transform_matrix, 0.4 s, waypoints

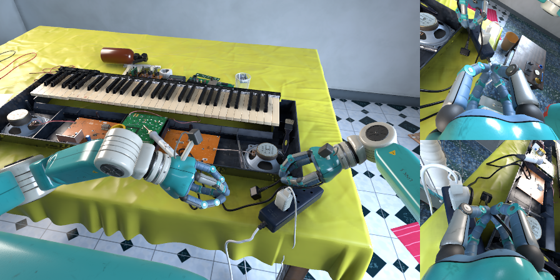R 483 -300 70, -19 84 -51, 95 3 -31, 4, tips 0 -8 119, 9 0 119, 0 9 119, -5 0 118. L 375 -161 118, 15 -85 -50, -34 -52 79, 8, tips 0 11 123, 10 0 123, 0 -10 123, -10 0 123. Camera 36 -194 559, 74 13 -66, 18 -98 2
right matrix: 0.249 0.949 -0.194 0.483 0.541 0.030 0.840 -0.300 0.803 -0.314 -0.506 0.070; gripper: 0.004; thumb: 0.000 -0.008 0.119; index: 0.009 0.000 0.119; middle: 0.000 0.009 0.119; ring: -0.005 0.000 0.118
left matrix: 0.929 -0.339 0.149 0.375 -0.052 -0.519 -0.853 -0.161 0.366 0.785 -0.499 0.118; gripper: 0.008; thumb: 0.000 0.011 0.123; index: 0.010 0.000 0.123; middle: 0.000 -0.010 0.123; ring: -0.010 0.000 0.123

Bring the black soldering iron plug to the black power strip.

right matrix: 0.477 0.858 -0.190 0.487 0.528 -0.107 0.842 -0.317 0.702 -0.502 -0.505 0.076; gripper: 0.027; thumb: 0.000 -0.019 0.124; index: 0.021 0.000 0.124; middle: 0.000 0.021 0.124; ring: -0.021 0.000 0.124
left matrix: 0.924 -0.353 0.147 0.375 -0.059 -0.513 -0.857 -0.162 0.377 0.783 -0.495 0.118; middle: 0.000 -0.011 0.123
